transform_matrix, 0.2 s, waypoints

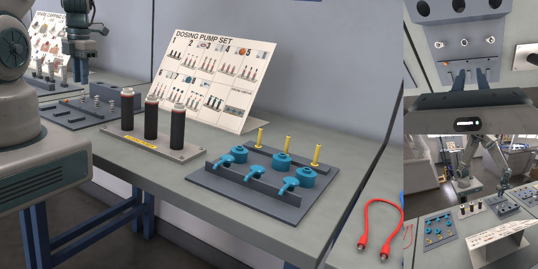R 427 256 105, 0 0 -100, -2 -100 0, 26. Base. Camera -199 -610 339, 78 51 -36, 57 -82 8
matrix: 1.000 -0.019 -0.003 0.427 -0.019 -1.000 -0.003 0.256 -0.002 0.004 -1.000 0.105; gripper: 0.026
base: 0.000 0.000 0.000

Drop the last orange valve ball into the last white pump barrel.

matrix: 1.000 -0.018 0.001 0.429 -0.018 -1.000 0.002 0.306 0.001 -0.002 -1.000 0.085
